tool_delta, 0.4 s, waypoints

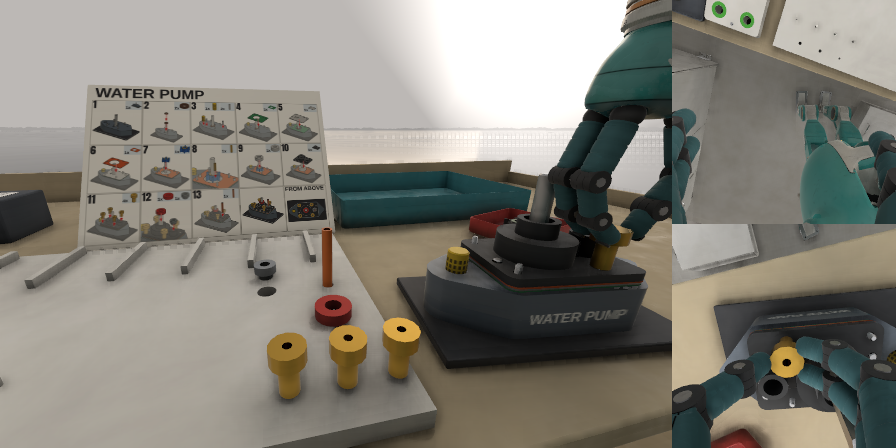R 244 77 237, 1 100 -1, -100 1 -5, 19, tips 0 -18 145, 12 17 146, -12 18 146. L -355 -209 -18, 0 100 0, 88 0 48, 126, tips 0 75 145, 12 -74 147, -12 -74 147. Base. Head -29 18. Camera 189, 0 31 95, 100 0 0

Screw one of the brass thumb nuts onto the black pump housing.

R499501500500500411502t500500500i500500500m500501500 L500500500 B500500500 E501499
